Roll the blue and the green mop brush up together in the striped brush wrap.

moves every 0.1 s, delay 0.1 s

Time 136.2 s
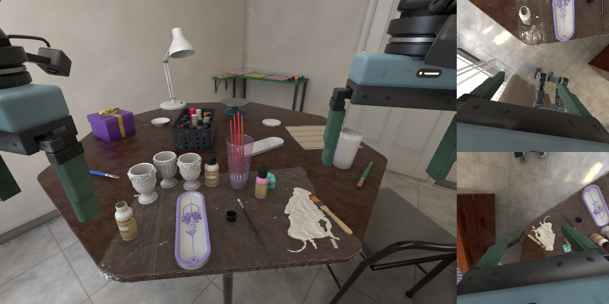C528 R547538306500600500404500528110e596506251 L448543295500600501596500472110e380493259 E516528

hold
R500497500e501504503 L500497500
R500490499e501506507 L500491499e502488495
R500483499e500503509 L500483499e503478492
R500476499501500500500e497498509 L500476499501500500500e503473491
R500472500e495494507 L500473500e503473492
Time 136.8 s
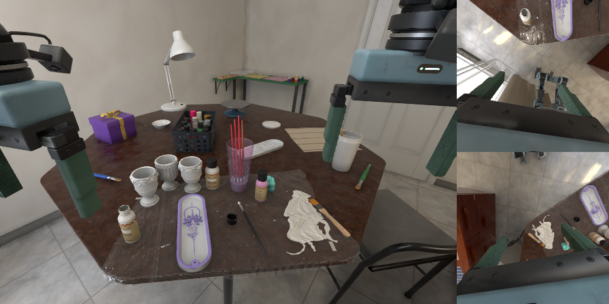C529 R548537307499600500404499528110e596512254 L448542296500600501596500472110e381493258 E516528

R500476500e494490505 L500476500e503476494
R500481500e496488503 L500480500e502479496
R500482500e496486501 L500481501e502479497
R500481501e497483499 L500481501e502479497
R500481501e497481498 L500482500e502479497
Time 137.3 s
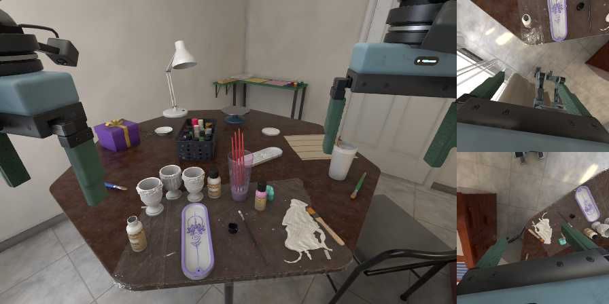C528 R548536310499600501404499528110e594516259 L449541300500600501596500472110e384490258 E516528

R500484501e498482498 L500483500e502480498
R500489501499500500500e500484499 L500488501e501481500
Le501488501
L500500501499500500500
hold
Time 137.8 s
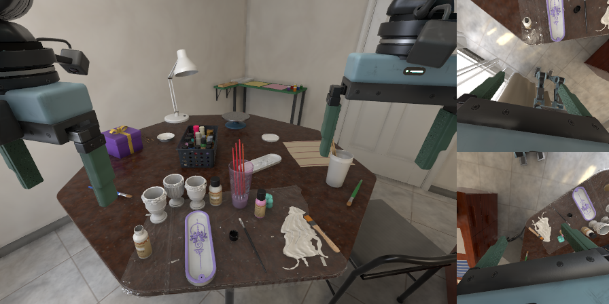C528 R549539313499600500404500528110e595518261 L450544302500600501596501472110e385490260 E516528

hold
hold
hold
B508502501
B521505503
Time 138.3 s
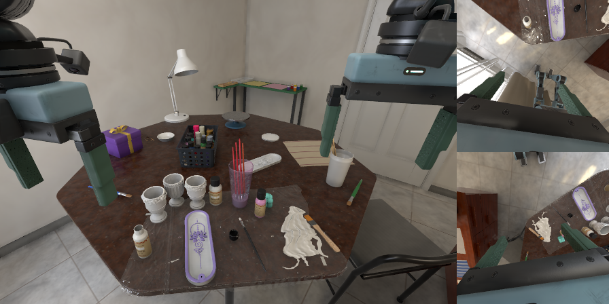C528 R549539313499600500404500528110e595518261 L450543302500600501596500472110e385490260 E516528

B535508506
B547510508
B555512509
B558513509
B557513509
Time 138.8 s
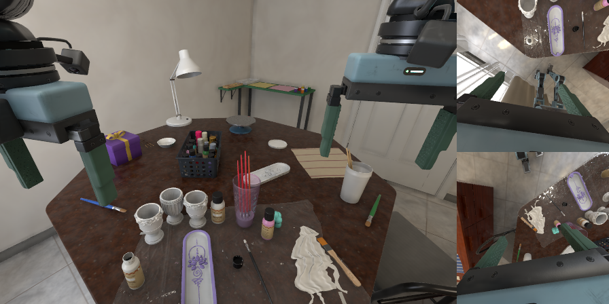C529 R549539313499600500404499528110e594518261 L450543302500600501596500472110e385490260 E516528

B552512508
B543510507
B530507505
B516503502
hold
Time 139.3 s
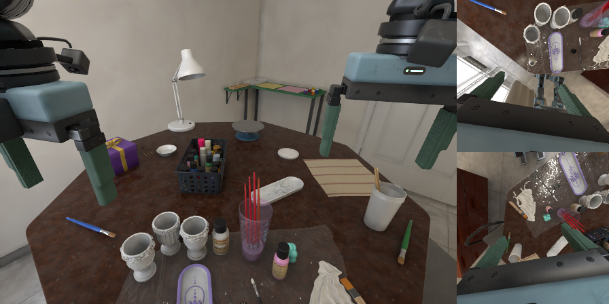C529 R549539312499600499404500528110e594517259 L450543302500600500596500472110e385490258 E516528

hold
hold
hold
hold
hold
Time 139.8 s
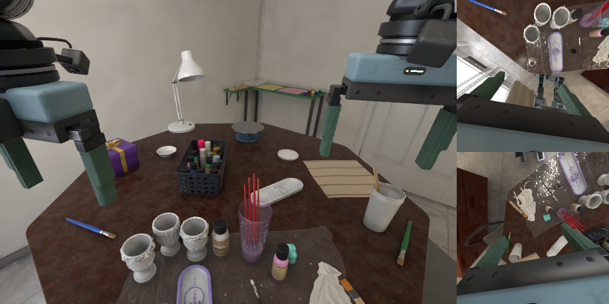C528 R549539312499600500404500528110e595518261 L450543302500600501596500472110e385490260 E516528

hold
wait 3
L499500500
L497499502500499500500
L494498504501497499500
L491497506502495498500
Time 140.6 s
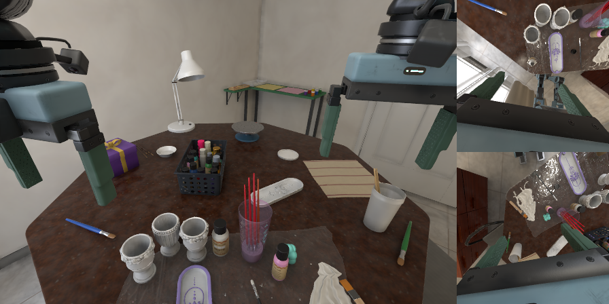C528 R549539312499600500404500528110e595518261 L449543302500600501596500473110e385490260 E516528

L488496507502493498500e493503492
L485496509502492497500e492503491
L482495510502491497500e489505490
L479495511502489496500e487507490
L475496512503488496500e486509489
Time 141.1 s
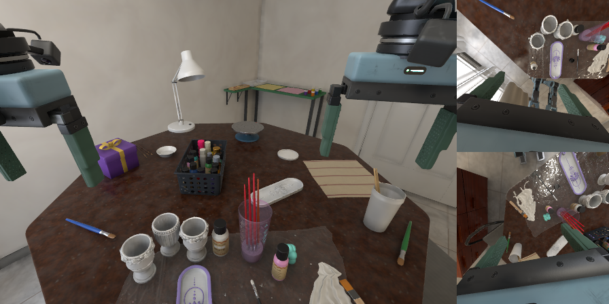C528 R549538312499600500404499528110e595518261 L442541306505600504599496485110e380492256 E516528

L472496513503487495500e485511487
L469497513502486494500e484513487
L466498513502485494500e483515488
L464500513502484494500e482517488
L463503512501483493500e482519488
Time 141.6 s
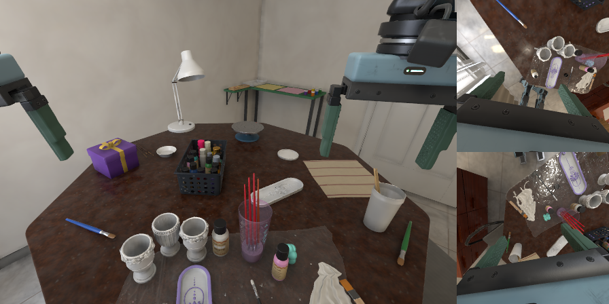C528 R549538312499600500404499528110e595518261 L427539313513599511598486510110e371499249 E516528

L462507511501483492500e483522489
L461510511500483492500e483524490
L462514511499484492500
L463518511498484492500
L465522511497484492500
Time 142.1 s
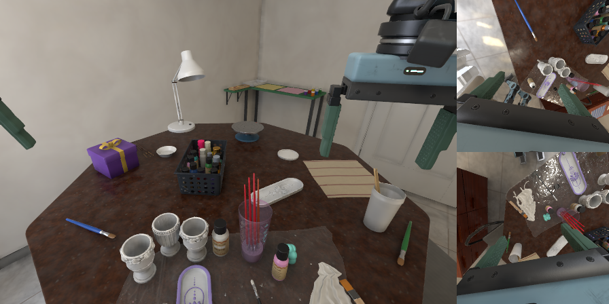C528 R549539312499600500404499528110e595518261 L404544321525595517586470542110e360515243 E516528

L468525510497485492500e487530498
L472529510496485492500e488533502
L476533511495486492500e491531505
L481535512494488493500e493531507
L486536513494489494500e495530512
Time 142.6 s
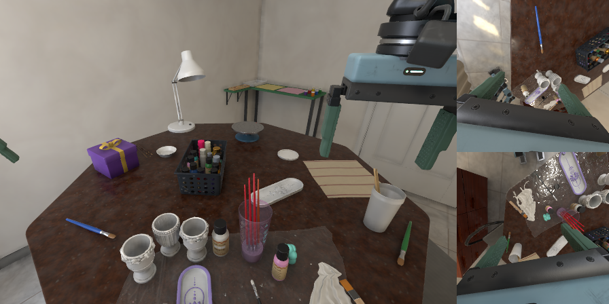C528 R549539312499600500404500528110e595518261 L390558326535592518567462564110e355528244 E516528

L491537514493490495500e497529513
L495537514493491496500e500525518
L499537515492493497500e502523520
L503535515492494498500e503521521
L506532516493494500500e504518521
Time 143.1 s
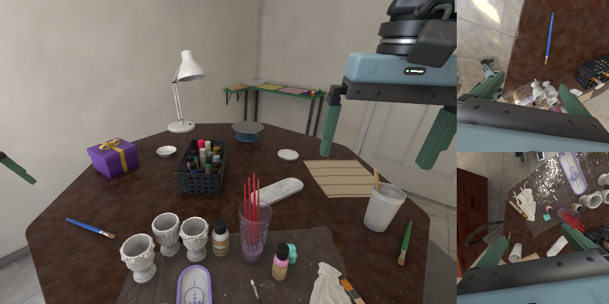C528 R549538312499600500404500528110e595518261 L386579335541591511550467580110e355545254 E516528

L509530516493495501500
L510527516494496502500
Re500500499 L510525516494496504500e509509523
L509521516495497505500e509504523
L510518517495497506500e511501525
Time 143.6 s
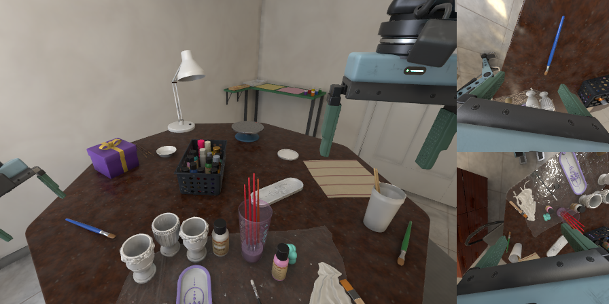C529 R549538312499600500404500528110e595518261 L391593343538593504544478587110e359552266 E516528

L510515517495497507500e512499524
L507511515496497508500e512497522
L505508514498498508500e511496519
L503505513498498508500e510494515
L501502512499498508500e510492516
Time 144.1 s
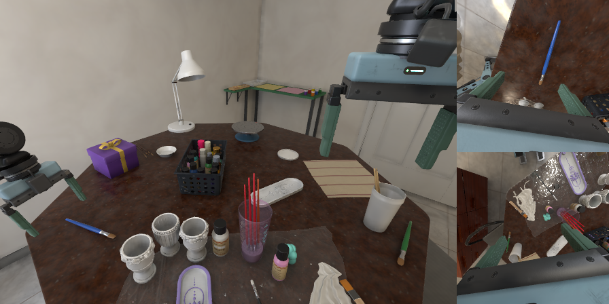C528 R549539312499600500404500528110e595518261 L395600351525597499542490590110e366550278 E516528

L500500512499498508500e510491514
L499499511500498508500e509491513
L498497510500498508500e508492511
L497496509500498507500e507493509
L497495509501498506500e506493508
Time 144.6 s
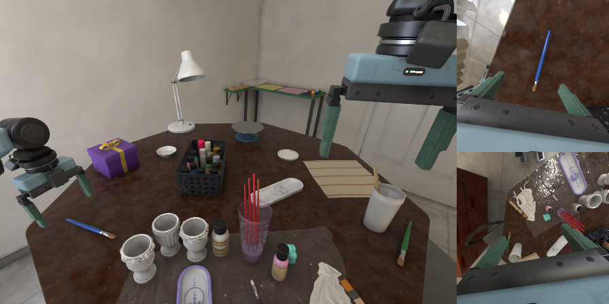C528 R549539313499600500404500528110e595518261 L395600357511599498539497592110e370546283 E516528

Re500499500 L497495507501498506500e506492506
L497496506501498505500e505492504
L497497504500499504500
L498497503500499503500
L499498502
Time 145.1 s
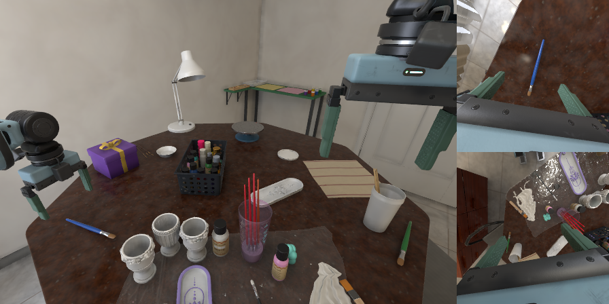C528 R549539313499600500404500528110e595518261 L393598361502600500536500593110e373543286 E516528

hold
hold
R500501500500501500500 L500501500500500500489
R503503501501504500500e503497497 L500506501
R506506503502509500492e506493493 L500514501500500500464
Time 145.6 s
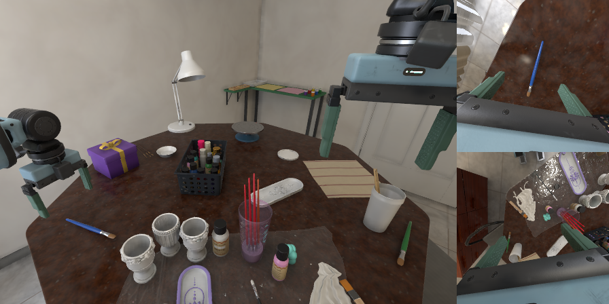C528 R549539313499600500404500529110e595518261 L393597361500600500536500593108e374542287 E516528

R511510505503517500500e510490488 L501525502
R514514506504524499492e512493488 L501533503501500501460
R518517507505529499500e514499490 L501537503
R519518508505532499493 L501536503500500500476
R520519509505534500500 L500528502
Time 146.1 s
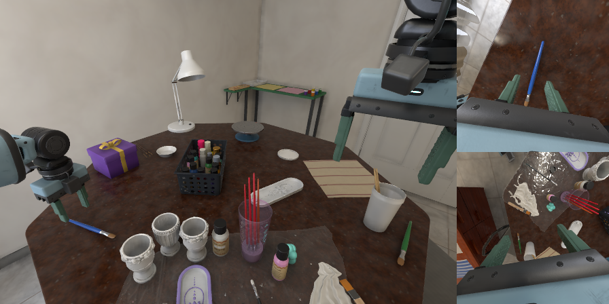C528 R555545315502600506420498560095e600515255 L393611362499600500536500593045e375546288 E516528

R520520509506534500494 L500518501
R521520508506534499500 L500509501
R521519507506533499492
R521519508506533500500
R521520509507533501493e509504494
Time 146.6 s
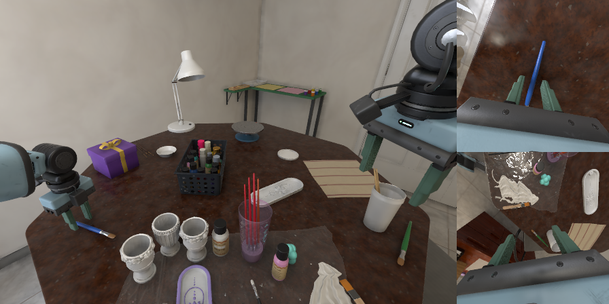C528 R566555319509599512470491595074e606518252 L393620363500600500536500593034e376549290 E516528

R520520509508533502500
R520519508509533503494
R520520508510533503500
R520519509510533504493
R520519508510532504500
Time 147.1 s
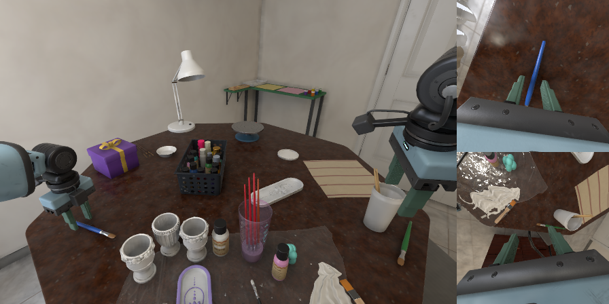C528 R578566324516597520531476592061e611522249 L393620363500600500536500593034e376549290 E516528

R520519508510532504493
R520519508510532504500e506507497
R521520508510533504496e505506497
R521520508510533505500
R521520508510532506500
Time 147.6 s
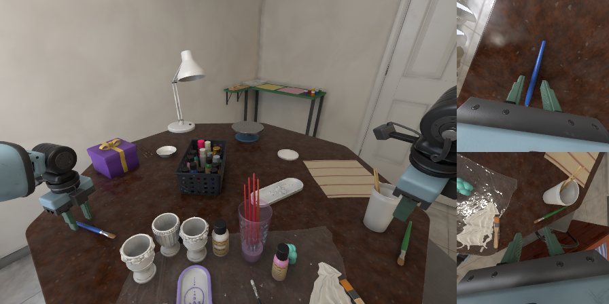C528 R589577328523594526579467552043e615527248 L393620363500600500536500593034e376549290 E516528

R520519508511531507500
R520520508511531508496
R520519508510531509500
R519519508510532509497
R519519508511532509500
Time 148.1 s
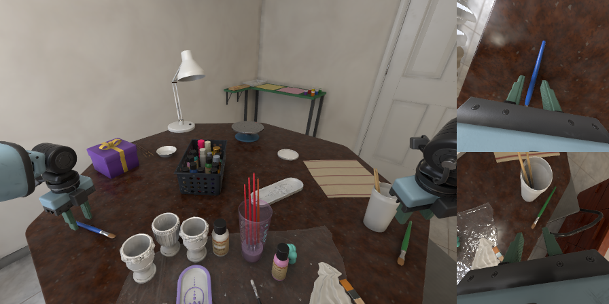C528 R600587332526592529597475493039e618534247 L393620363500600500536500593034e376549290 E516528

R519520507511531509500e503511500
R521523508510530509500e502511501
R521526510509528508500
R518531511507520505500
R515534512504510502497
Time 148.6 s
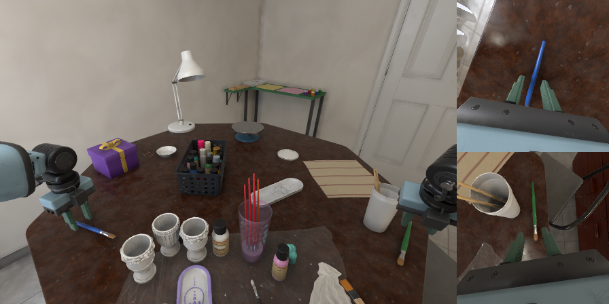C528 R612601337529591530576498435036e619543248 L393620363500600500536500593034e376549290 E516528

R513535512502504501497
R511532511
R508525509
R505517506
R502509503
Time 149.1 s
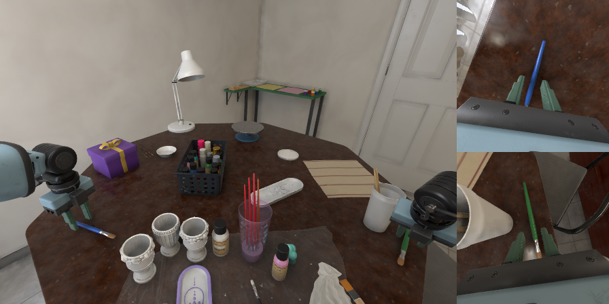C528 R617617342529591531572500430033e616550252 L393620363500600500536500593034e376549290 E516528

R501503501
hold
hold
L506500498500501500500
L513500495
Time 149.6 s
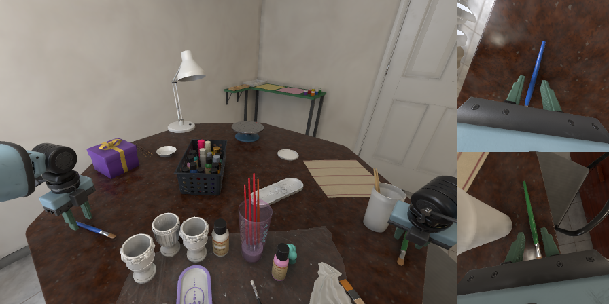C528 R618619343529591531572500431033e616552252 L393620363500600500536500593034e376549290 E516528

L515500495e499496498
L513500495e500495500
L508500497
L503500499
L500500500500501500500
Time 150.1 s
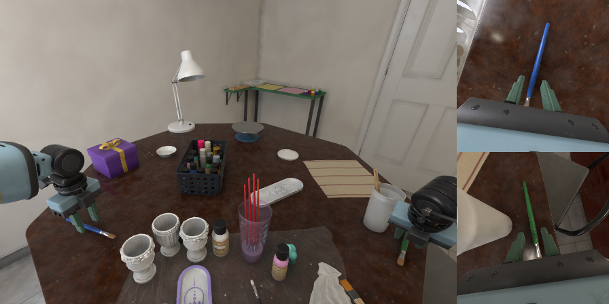C528 R618619343529590531572500431033e616552252 L400620361500600500536500593034e376548289 E516528

L500500500
hold
L500501499
L499503500
L499504500
L499505500
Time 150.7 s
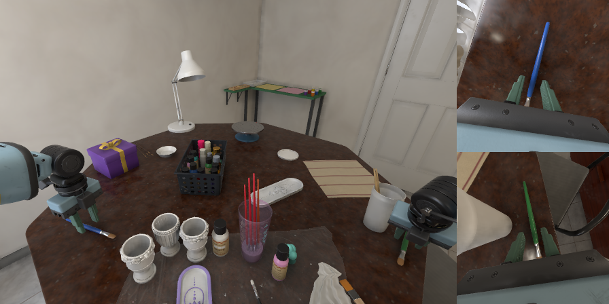C528 R618619343529590531572500431033e616552252 L399621361500600500537500593034e376549289 E516528

L499505500
L499505501
L499505501
L499505500
L500505500
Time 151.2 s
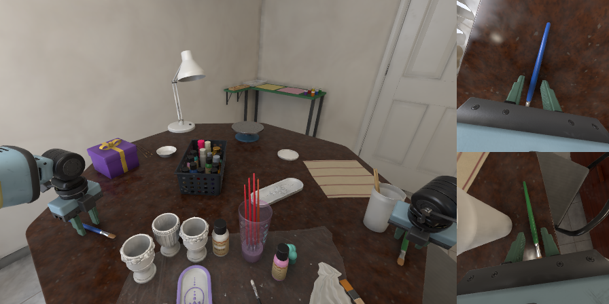C528 R618619343529590531572500431033e616552252 L399623361500600500537500593034e376549290 E516528

L500505500
L500506500
L500500500
hold
hold
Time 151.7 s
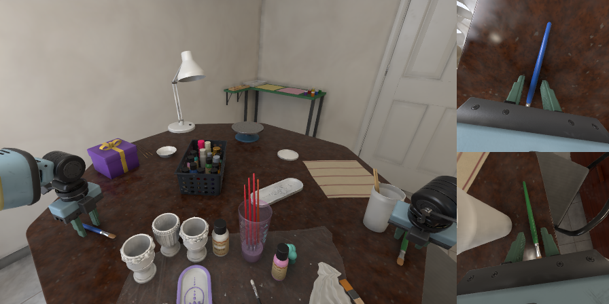C528 R618619343529590531572500431033e616552253 L399624361500600500537500593034e376550290 E516528

hold
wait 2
L500499500
L500498500500500500466
hold
hold
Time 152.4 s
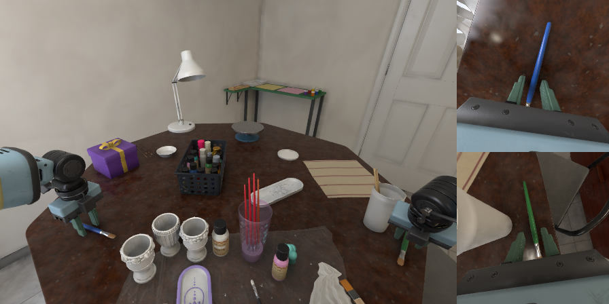C528 R618619343529590531572500431033e616552252 L399624361500600500537500593024e376550290 E516528

hold
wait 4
R500501500
R500503500
R500505500
R500506500
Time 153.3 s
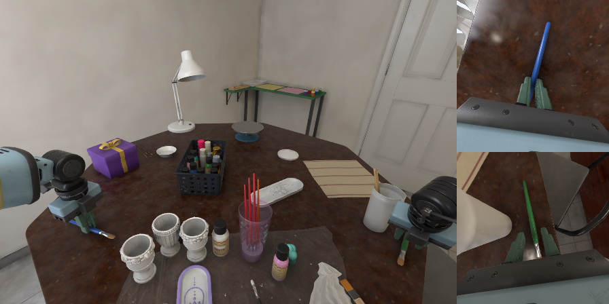C528 R618619343529591531572500431033e616552252 L399624361500600500537500593011e376550290 E516528

R500506500
R500505499499501500500
R500505499
R500505500
R500506501
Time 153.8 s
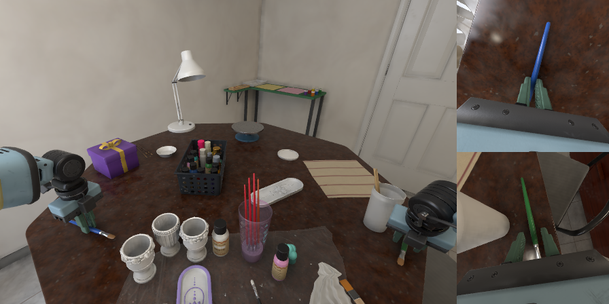C528 R618623343529591530571500430033e615554253 L399624361500600500537500593011e376550290 E516528

R500505500
R500505500
R500505500
R500506500
R500506500
